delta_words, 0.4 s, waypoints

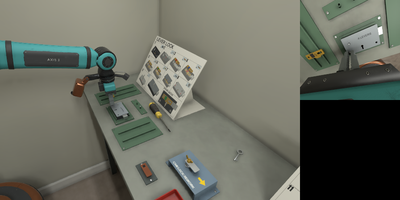R -199 523 743, 0 100 0, 32 0 -95, 7. Camera 574, -1 57 82, 100 2 0

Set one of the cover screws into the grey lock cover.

R down 6 near 1 close 7
